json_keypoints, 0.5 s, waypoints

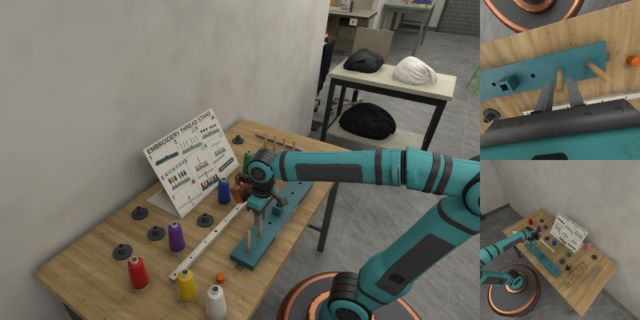R 406 13 111, 0 0 -100, 10 99 0, 26. Base. Camera 127 733 883, 37 -74 -57, -89 -45 1
{"arm": {"points": [405.5, 14.0, 230.7, 403.3, -9.3, 110.8, 407.9, 36.1, 110.6]}, "base": [0.0, 0.0, 0.000]}

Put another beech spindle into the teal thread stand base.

{"arm": {"points": [406.3, 12.0, 251.8, 404.2, -11.3, 132.0, 408.7, 34.2, 131.7]}, "base": [-0.2, -0.4, 0.000]}
